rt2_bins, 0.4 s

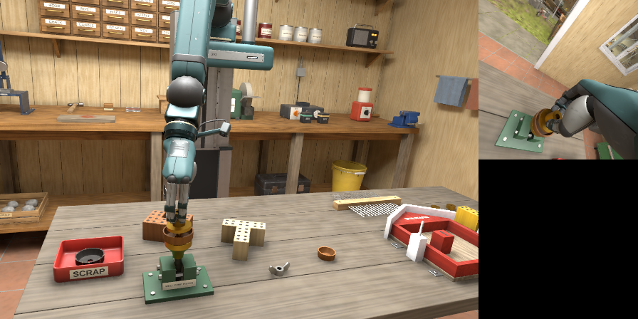R 677 -231 160, 0 0 -100, 93 -37 0, 16, tips 16 30 124, 21 60 125, 4 62 126. Base. Camera 1269 -359 445, -89 36 -28, 35 93 7

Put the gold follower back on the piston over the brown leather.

0 128 128 115 128 128 128 252 128 128 128 128 128 128 128 128 128 128 128 128
